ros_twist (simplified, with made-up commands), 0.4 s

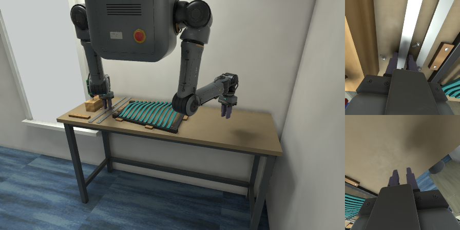R 301 -391 113, 0 0 -100, -61 -79 0, 23. L 411 445 17, 0 0 -100, -1 -100 0, 28. Base. Camera -865 -394 641, 87 24 -42, 27 -96 0

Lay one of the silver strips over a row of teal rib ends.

right_twist: {linear: {x: 0.000, y: 0.000, z: 0.000}, angular: {x: 0.00, y: 0.00, z: 0.00}}
right_gripper: {position: 0.023}
left_twist: {linear: {x: 0.000, y: 0.000, z: 0.022}, angular: {x: 0.00, y: 0.00, z: 0.00}}
left_gripper: {position: 0.000}
cmd_vel: {linear: {x: 0.000, y: 0.000}, angular: {z: 0.000}}
